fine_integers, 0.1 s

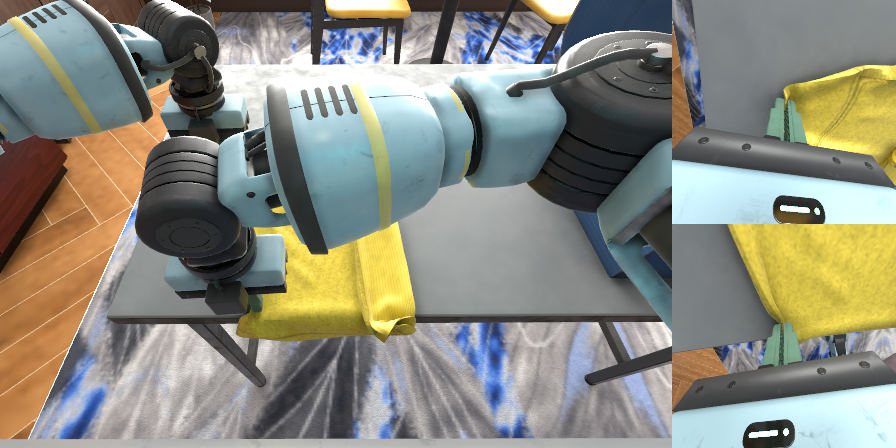R 381 108 15, 1 -1 -100, 6 -100 1, 3. L 629 191 15, -1 1 -100, 6 -100 -1, 3. Base. Head 0 54. Camera 218 0 415, 58 0 -81, 0 -100 0
38098,10817,1467,31341,956,118,254,62923,19094,1457,-31307,-914,103,348,0,0,0,-15,9503

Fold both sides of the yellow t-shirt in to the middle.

38098,10619,1268,31326,955,109,261,63030,19004,1359,-31316,-916,127,177,8,-1,0,-15,9475
